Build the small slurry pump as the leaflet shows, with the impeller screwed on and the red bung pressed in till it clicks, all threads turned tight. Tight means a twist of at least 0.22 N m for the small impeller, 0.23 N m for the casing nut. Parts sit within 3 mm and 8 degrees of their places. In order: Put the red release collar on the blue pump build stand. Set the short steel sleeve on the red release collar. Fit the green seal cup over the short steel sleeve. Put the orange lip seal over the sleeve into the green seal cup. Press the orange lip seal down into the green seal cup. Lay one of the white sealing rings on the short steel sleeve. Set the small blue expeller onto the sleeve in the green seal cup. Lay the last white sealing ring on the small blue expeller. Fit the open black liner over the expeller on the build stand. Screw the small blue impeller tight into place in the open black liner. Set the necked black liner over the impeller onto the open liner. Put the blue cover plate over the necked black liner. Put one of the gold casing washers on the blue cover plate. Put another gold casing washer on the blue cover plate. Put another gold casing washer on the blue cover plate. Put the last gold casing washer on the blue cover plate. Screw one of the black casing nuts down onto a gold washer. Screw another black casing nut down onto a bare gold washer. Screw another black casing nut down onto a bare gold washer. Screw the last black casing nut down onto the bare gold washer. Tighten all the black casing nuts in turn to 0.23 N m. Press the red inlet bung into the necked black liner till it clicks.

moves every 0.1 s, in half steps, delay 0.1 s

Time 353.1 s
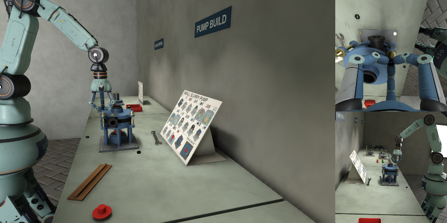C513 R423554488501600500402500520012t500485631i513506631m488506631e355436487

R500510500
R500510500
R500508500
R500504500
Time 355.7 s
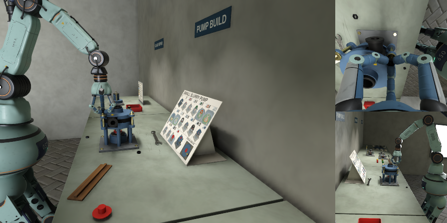C513 R423557487500600500402500520012t500485631i512506631m488506631e357437487

R503502501
R504502503
R504502503
R504502503
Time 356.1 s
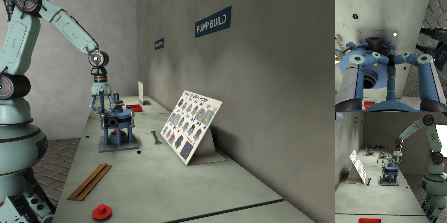C513 R423557488500600500402500520012t500486631i513506631m488507631e357437487

R502502504
hold
R499502503
hold
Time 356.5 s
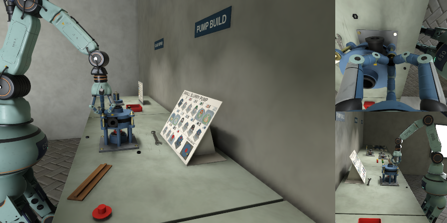C513 R423557488501600500402500520012t500486631i513506631m489507631e357437487

R498502501
hold
R499500498
hold
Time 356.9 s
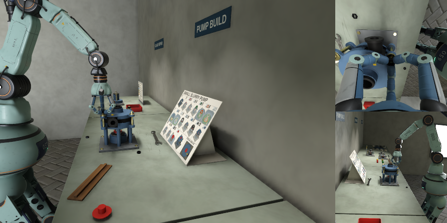C513 R423558488501600500402500520012t500485631i513506631m489506631e357437487

R501500497
R501502497
hold
hold
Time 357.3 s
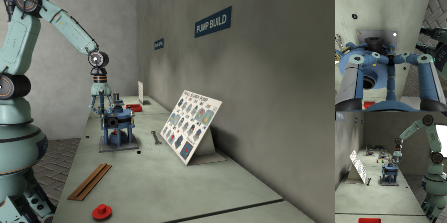C513 R423558487501600500402500520012t500485631i513506631m488506631e357437487

hold
hold
hold
R502504499
R502508499
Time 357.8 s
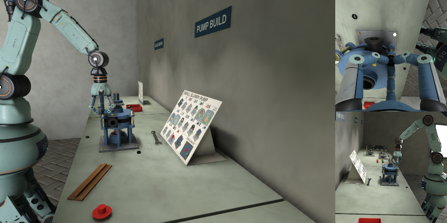C513 R423558487501600500402500520012t500485631i513506631m488506631e357437487

R500500500
hold
Ri491496495m508494494
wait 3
R500498500500546500500
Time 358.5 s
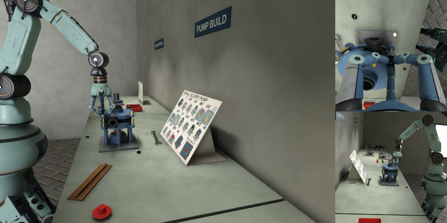C513 R423558487501600500402500520012t500486631i512506632m488506632e357437487

R500498500500592500500
R500500500500608500500
R500500500500612500500t500505497i493496495m507494494
R500498500503612501500
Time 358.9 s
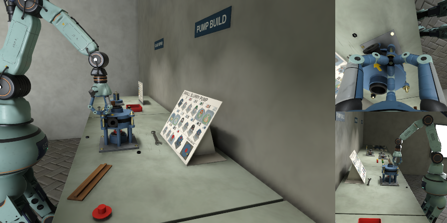C513 R423558487501600499434501575012t500486631i512506632m488506632e357437487

R500498500503610501500
R500500500500612500500
R500500500500610500500
R500500500501610502500
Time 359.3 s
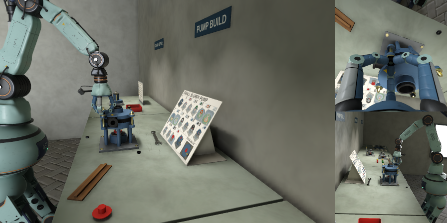C513 R423558488501600499512501599012t500485631i512506632m488506632e357437487

R499500498501612502500
R499500498500610500500
R498500501500612500500
R498500501502610499500i493496496m507496495
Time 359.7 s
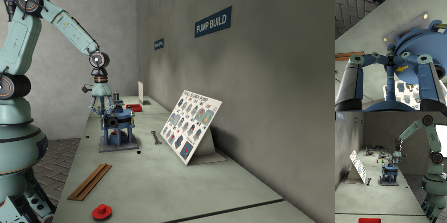C513 R423558487500600499582501557012t500485631i512506632m488506632e358438487

R500500500502610499500
R500500500501612502500
R498500501501610502500
R498500501500612500500
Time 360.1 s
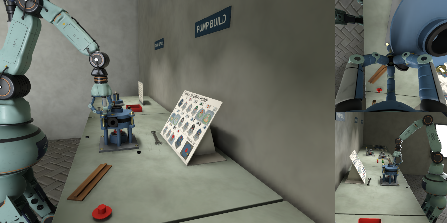C513 R423558487499600500599501488012t500485631i512506632m488506632e358438487

R498500501500612500500
R500500500500608500500
R500500500502608499500
R500500500502610499500
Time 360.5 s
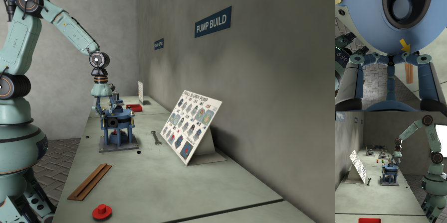C513 R423559487499600500549500413012t500486631i513506632m488506632e358438487

R500500500500612500500
R501500502500610500500
R501500502500610500500
R500500500501610502500
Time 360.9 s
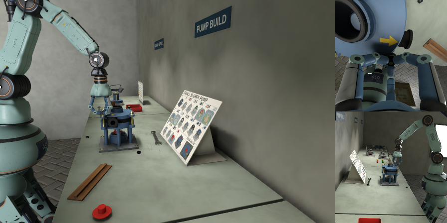C513 R423559487500600500468500405012t500486631i513506632m488507632e358438487

R500500500501610502500
R500500500500610500500
R500500500500602500500
R500500500500564500500
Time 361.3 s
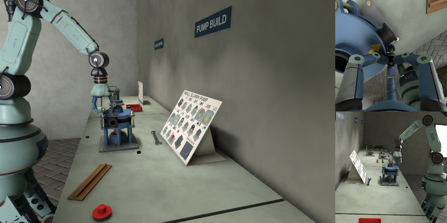C513 R423559487500600500409500460012t500485631i513506632m488506632e358438487

R500500500500522500500
hold
R500500500500500500500
Rt500503498i494497496m505496496
R500500500500498500500t500501500i498499499m502499499
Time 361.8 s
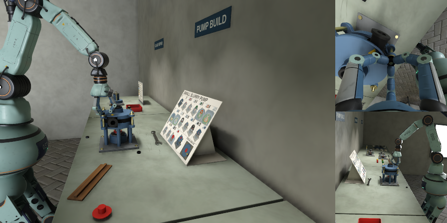C513 R423559487500600500403500478012t500485631i513506632m488506632e357438487

R500500500500496500500t500499500i501500500m499501500
R500500500500492500500t500497500i503502500m497502500
R500500500500480500500t500497500i503502500
R500500500500444500500m498501500
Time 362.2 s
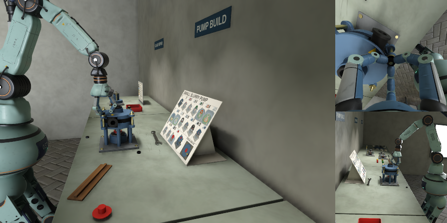C513 R423559487500600500405500470018t500483632i515508632m485508632e357438487

R500500500500408500500i502501500m498501500
R500500500500392500500t500499500i501501500
R500500500499388498500i501501500m499501500
R500498500499386498500t500499501m499501501
